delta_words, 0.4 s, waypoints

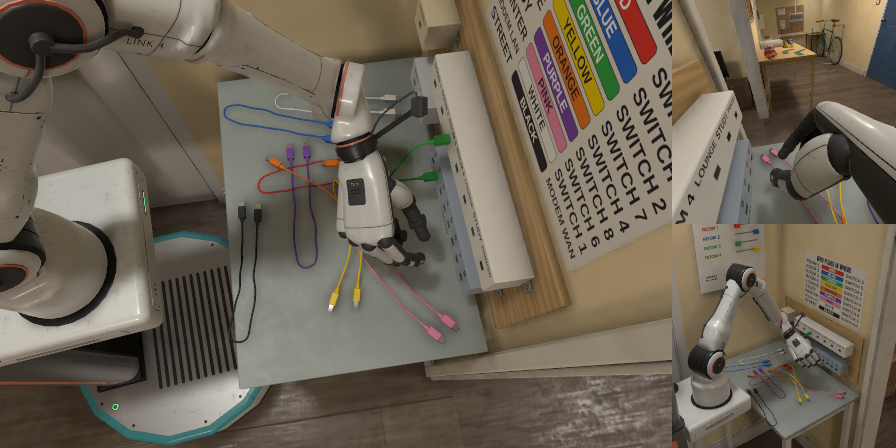R 132 760 223, 61 77 -20, -28 -3 -96, 7, tips 21 46 176, 22 88 178, 9 61 103, -14 58 92, -30 56 84. Camera 920, -1 95 32, 100 1 0

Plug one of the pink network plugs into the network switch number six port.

R right 46 down 121 near 92 cw 7 tipright 7 open 1t500499500i500500500m499501503r500499502l501500500
